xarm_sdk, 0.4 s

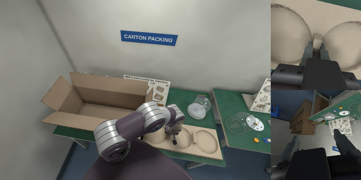R 210 -490 476, 64 -52 -57, 43 85 -29, 94. L 427 7 54, 13 6 -99, 42 -91 0, 20. Base. Head 35 52. Camera 2 41 1047, 50 35 -79, 57 -82 0
right.set_servo_cartesian([210.3, -489.9, 476.1, -153.2, 50.1, 174.2])
right.set_gripper_position(850)
left.set_servo_cartesian([427.2, 7.1, 54.0, -179.9, -8.0, 24.8])
left.set_gripper_position(181)
base.move(0.0, 0.0, 0.0)
head.move(34.9, 52.1)

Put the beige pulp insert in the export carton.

right.set_servo_cartesian([211.0, -490.2, 475.9, -153.1, 50.2, 174.3])
left.set_servo_cartesian([429.3, 2.2, 77.5, -179.8, -7.9, 24.6])
left.set_gripper_position(0)
base.move(0.1, -0.2, 0.0)
head.move(34.8, 52.1)
